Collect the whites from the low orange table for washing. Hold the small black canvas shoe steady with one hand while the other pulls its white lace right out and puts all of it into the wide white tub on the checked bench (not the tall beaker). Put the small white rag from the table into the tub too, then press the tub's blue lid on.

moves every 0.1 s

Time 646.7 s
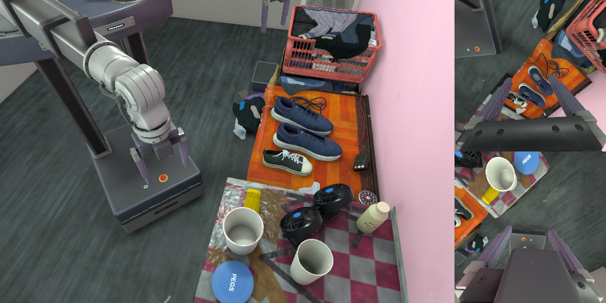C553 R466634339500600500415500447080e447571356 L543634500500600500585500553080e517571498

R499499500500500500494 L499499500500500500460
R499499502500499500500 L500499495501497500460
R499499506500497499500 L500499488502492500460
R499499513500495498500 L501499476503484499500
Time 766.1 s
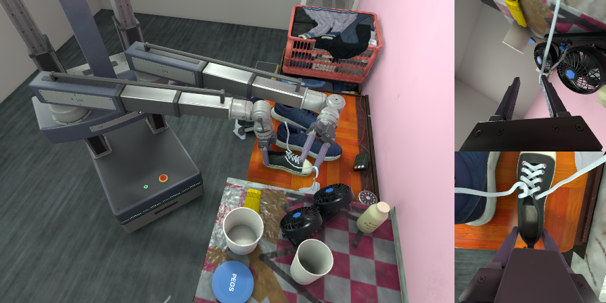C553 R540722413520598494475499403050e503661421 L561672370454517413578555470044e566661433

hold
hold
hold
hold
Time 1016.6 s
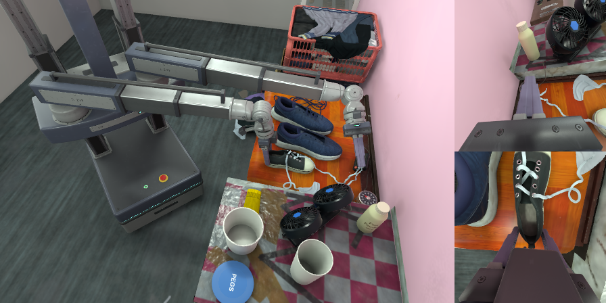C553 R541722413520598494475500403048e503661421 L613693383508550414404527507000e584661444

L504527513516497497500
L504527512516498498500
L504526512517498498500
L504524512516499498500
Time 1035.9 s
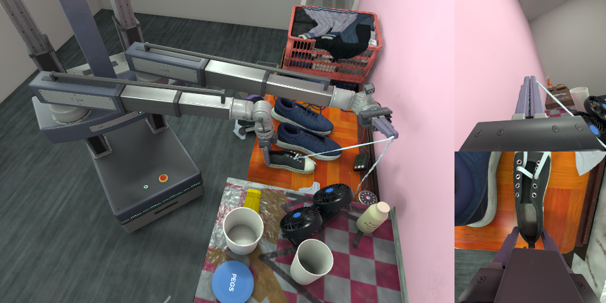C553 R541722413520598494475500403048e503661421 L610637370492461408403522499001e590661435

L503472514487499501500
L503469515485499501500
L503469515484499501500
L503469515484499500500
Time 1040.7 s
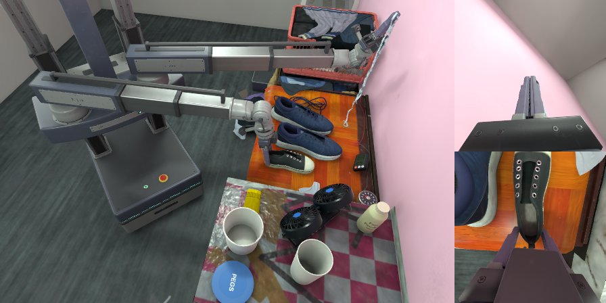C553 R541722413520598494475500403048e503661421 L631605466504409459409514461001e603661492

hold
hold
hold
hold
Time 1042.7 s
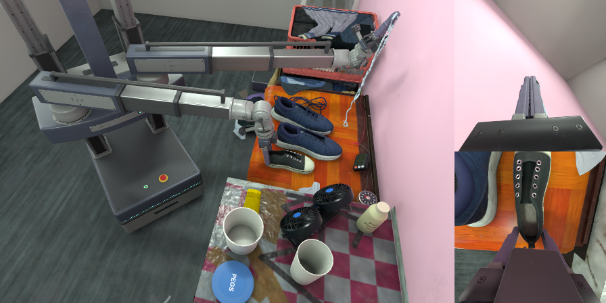C553 R541722413520598494475500403048e503661421 L631605466504409459409514461001e603661492

hold
hold
hold
hold
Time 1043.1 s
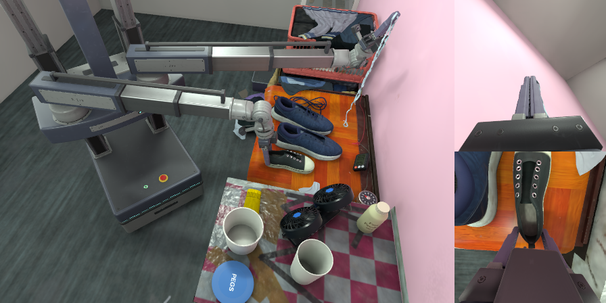C553 R541722413520598494475500403048e503661421 L631605466504409459409514461001e603661492

hold
hold
hold
hold
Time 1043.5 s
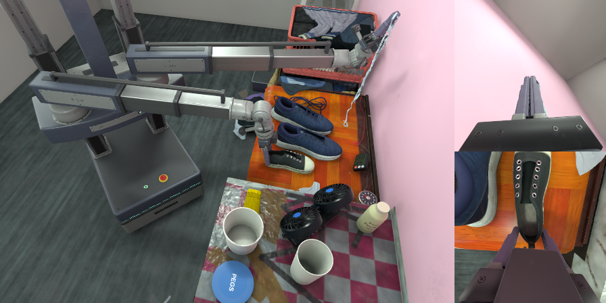C553 R541722413520598494475500403048e503661421 L631605466504409459409514461001e603661492

hold
hold
hold
hold
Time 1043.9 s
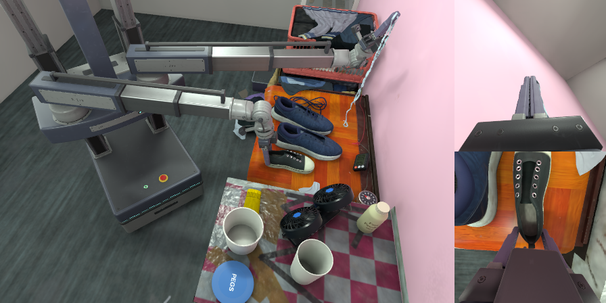C553 R541722413520598494475500403048e503661421 L631605466504409459409514461001e603661492

hold
R499499500501500500522
hold
hold
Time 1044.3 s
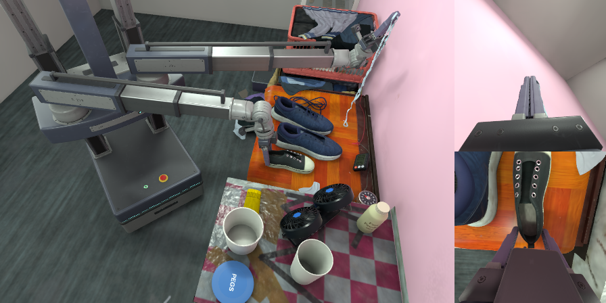C553 R541722413520598495475500403055e503661421 L631605466504409459409514461001e603661492

R500499500500500500500
hold
hold
R499498500
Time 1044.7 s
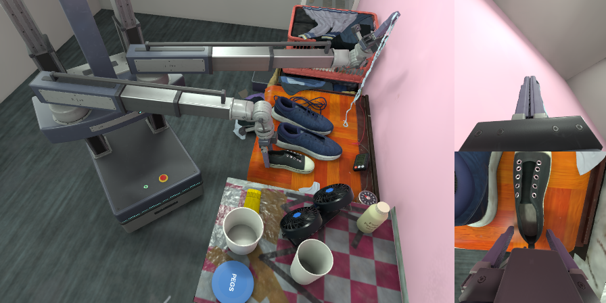C553 R541722413520598495475500403070e504661421 L631605466504409459409514461001e603661492

hold
hold
hold
hold
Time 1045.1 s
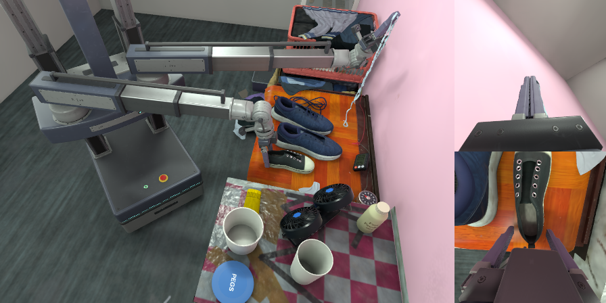C553 R541722413520598495475500403070e503661421 L631605466504409459409514461001e603661492

hold
hold
hold
R499496500 L499495499
R499492500e500494500 L499491499e500494500
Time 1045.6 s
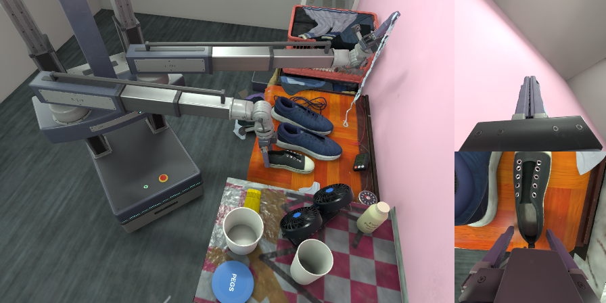C553 R541722413520598495475500403070e503661421 L631605466504409459409514461001e603661492

R499487500e501489500 L499486500e500489500
R500482500e501484500 L499482500e500484500
R500478500e501480500 L499477500e500480500
R500473500e499477501 L499472500e500477499
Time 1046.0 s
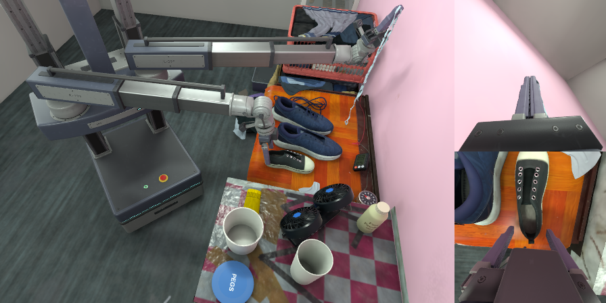C553 R541716413520598495475500403070e503655421 L631599466504409459409514461001e603655492

R499469500e498476501 L499468500e500476497
R499468499e497476501 L499467499e500476497
R499468499e498476501 L499468499e500476497
R499468499e499476500 L499468500e500476499
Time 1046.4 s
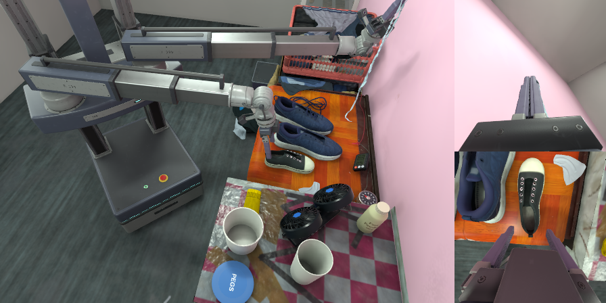C553 R541706413521598494475500403070e503645421 L631588466504408460409513461001e603645491

R499468500e500476501 L499469500e500476500
R500469500e500476501 L499469500e499476500
R500469500e501476501 L498469500e499476500
R499467500e499476501 L499468500e500476499
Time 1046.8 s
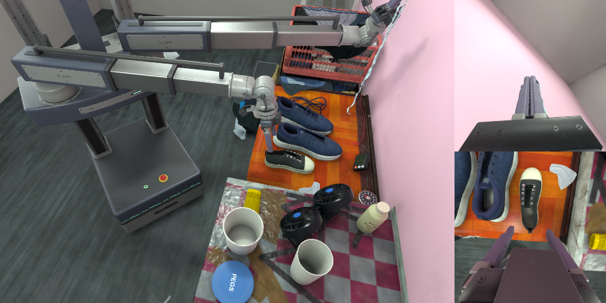C553 R541696413521598494475500403070e503635421 L631578466504408460409513461001e603635491

R499467500e499476501 L499467500e500476499
R499468500e499476501 L499468499e500476499
R500468500e501476500 L498468499e499476500
R499468500e500476500 L498469499e499476500
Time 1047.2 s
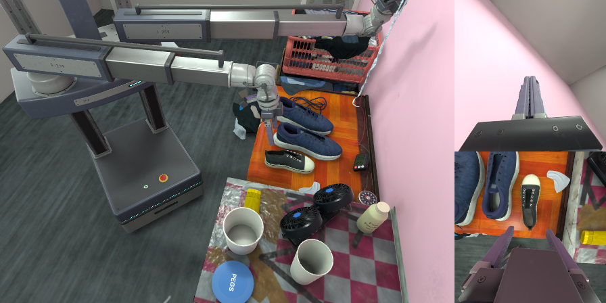C553 R541686413522597494475500403070e503625421 L631568466504408461409513461001e603625491

R499468500e500476500 L499469500e500476500
R499468500e500476500 L499468500e500476500
R499468499e500476500 L499468500e500476500
R499468499e500476500 L499468500e500476499
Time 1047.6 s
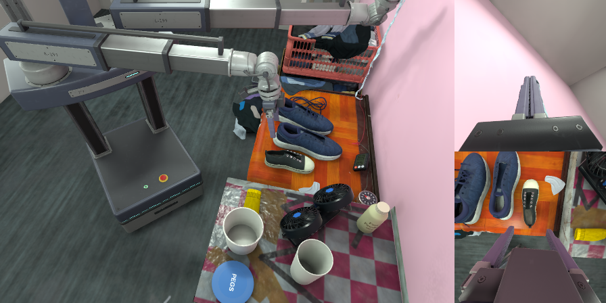C553 R541676414522597494475500403070e503615421 L631558466504408460409513461001e603615491

R499469499e501476500 L499469500e500476500
R500468500e500476501 L499468500e500476500
R500469500e500476501 L499469499e500476500
R499470500e500476501 L499470499e500476500
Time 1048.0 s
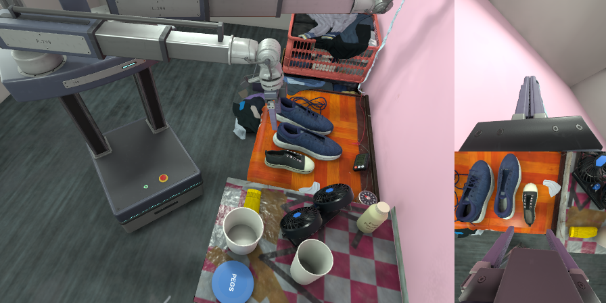C553 R541666413521598494475500403070e503605421 L631548466504408460409513461001e603605491

R499473500e502476500 L498473499e499476502
R499477500e503478500 L498478500e499478504
R500484500e502485500 L499484500e499485503
R499492500e501493500 L499491500e500493501
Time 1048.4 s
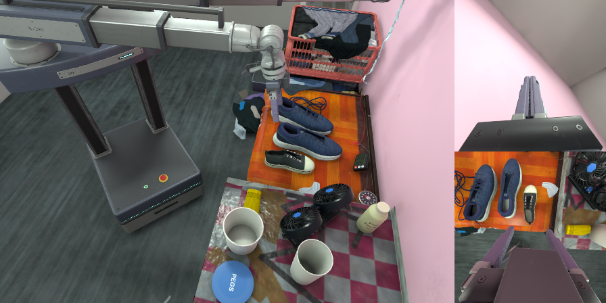C553 R541658413520598495475500403070e503596421 L631540466504409459409514461001e603596492

hold
hold
hold
hold
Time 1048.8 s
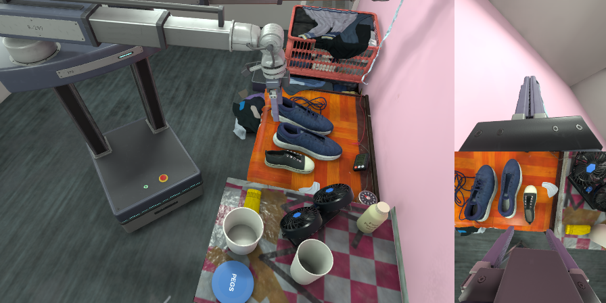C553 R541657414520598495475500403070e503596421 L631540466504409459409514461001e603596492

hold
hold
hold
hold
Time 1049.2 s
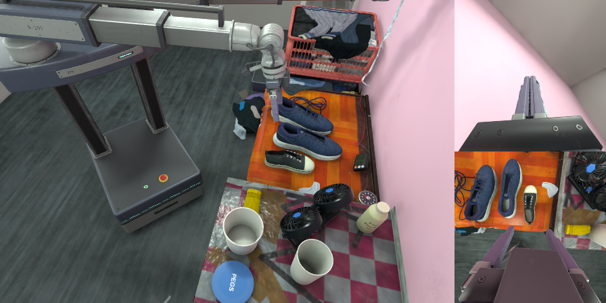C553 R541657414520598495475500403070e503596421 L631540466504409459409514461001e603596492

hold
hold
hold
hold
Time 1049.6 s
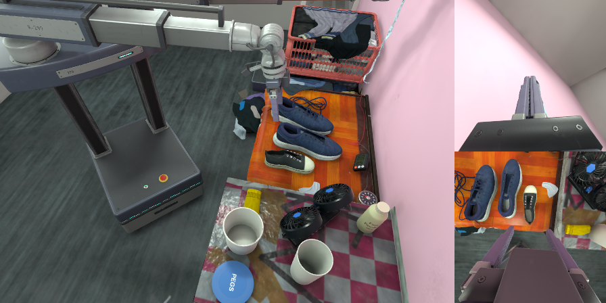C553 R541657414520598495475500403070e503596421 L631540466504409459409514461001e603596492

R498498498 L497498497
R495498497 L495498495
R492498494500501500500 L492498492500501500500
R489498493500502500500 L490498489500502500500
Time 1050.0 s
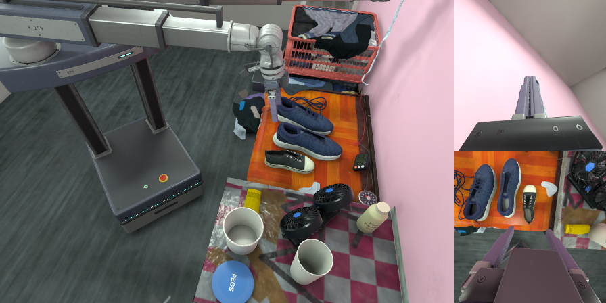C553 R540657412520598495475500403070e502596420 L630540465504409459409514461001e602596491

R486498490500502500500 L486498485500502500500
R483498488500502500500 L484498482501503500500
R479498485500503500500 L480498479501503500500
R476499483500504500460 L478498476501504500500
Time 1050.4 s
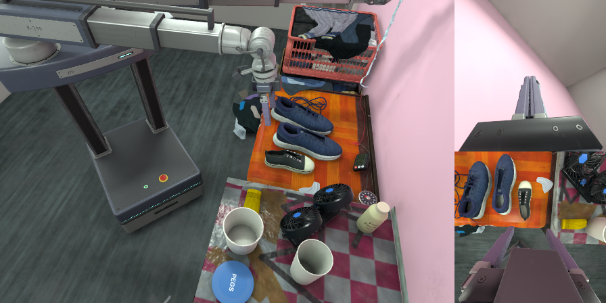C553 R533657408520598494472500404070e496596417 L624540458503409458407514465001e597596485

R473499481500505500460 L475499471501504500500
R470499479500506500460 L472499468501505500500
R467499476500506500500 L469499465501506500500
R463499474500507500500 L466499462501507500500
